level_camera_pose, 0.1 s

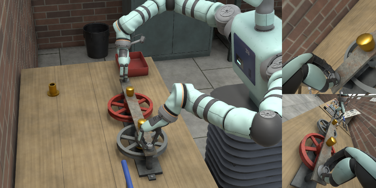R -62 856 1489, 0 100 0, -9 0 -100, 14, tips 12 27 104, 18 54 105, 4 53 105. L 31 856 1056, 0 100 1, 97 -1 23, 11, tips 14 -28 104, 18 -51 105, 4 -53 105. Base. Camera 970, 0 53 85, 100 0 0
R484714622500600500491500400014t500500500i500500500m500500500 L508714514500600501597499523011t500500500i500500500m500500500 B500500500

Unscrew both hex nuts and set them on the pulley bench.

R485714622500600500539500408000t503521491i499482493m500493497 L507714513500600501575499566000t498496498i499505498m500503499
